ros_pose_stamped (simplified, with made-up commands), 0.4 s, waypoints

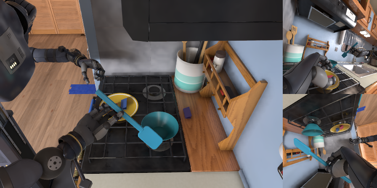R 486 -194 270, 81 45 37, -12 76 -64, 2, tips 16 38 124, 22 56 126, 4 54 125, -12 52 121, -26 50 109. L 332 128 156, 19 -90 -39, -86 4 -51, 32, tips 15 -23 124, 21 -70 125, 4 -70 125, -13 -71 121, -27 -73 109. Camera 545 -605 711, 1 75 -66, 100 -2 0
right_pose: {position: {x: 0.4860, y: -0.1936, z: 0.2697}, orientation: {x: -0.332, y: 0.451, z: -0.107, w: 0.821}}
right_gripper: {position: 0.0015}
right_thumb: {thumb_x: 0.0163, thumb_y: 0.0383, thumb_z: 0.1243}
right_index: {index_x: 0.0224, index_y: 0.0556, index_z: 0.1256}
right_middle: {middle_x: 0.0039, middle_y: 0.0539, middle_z: 0.1248}
right_ring: {ring_x: -0.0119, ring_y: 0.0519, ring_z: 0.1210}
right_little: {little_x: -0.0263, little_y: 0.0503, little_z: 0.1092}
left_pose: {position: {x: 0.3321, y: 0.1284, z: 0.1557}, orientation: {x: 0.468, y: -0.690, z: 0.510, w: 0.211}}
left_gripper: {position: 0.0324}
left_thumb: {thumb_x: 0.0148, thumb_y: -0.0227, thumb_z: 0.1243}
left_index: {index_x: 0.0212, index_y: -0.0701, index_z: 0.1252}
left_middle: {middle_x: 0.0040, middle_y: -0.0702, middle_z: 0.1251}
left_ring: {ring_x: -0.0126, ring_y: -0.0712, ring_z: 0.1215}
left_little: {little_x: -0.0273, little_y: -0.0728, little_z: 0.1093}

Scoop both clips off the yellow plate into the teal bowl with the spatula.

right_pose: {position: {x: 0.5020, y: -0.1837, z: 0.2868}, orientation: {x: -0.261, y: 0.575, z: -0.081, w: 0.771}}
right_gripper: {position: 0.0000}
right_thumb: {thumb_x: 0.0153, thumb_y: 0.0723, thumb_z: 0.1073}
right_index: {index_x: 0.0193, index_y: 0.0334, index_z: 0.1144}
right_middle: {middle_x: 0.0046, middle_y: 0.0449, middle_z: 0.1204}
right_ring: {ring_x: -0.0117, ring_y: 0.0499, ring_z: 0.1200}
right_little: {little_x: -0.0258, little_y: 0.0496, little_z: 0.1089}
left_pose: {position: {x: 0.3424, y: 0.1273, z: 0.1198}, orientation: {x: 0.436, y: -0.768, z: 0.461, w: 0.087}}
left_thumb: {thumb_x: 0.0147, thumb_y: -0.0228, thumb_z: 0.1243}
left_middle: {middle_x: 0.0045, middle_y: -0.0707, middle_z: 0.1250}
left_ring: {ring_x: -0.0126, ring_y: -0.0717, ring_z: 0.1215}
left_little: {little_x: -0.0273, little_y: -0.0729, little_z: 0.1093}
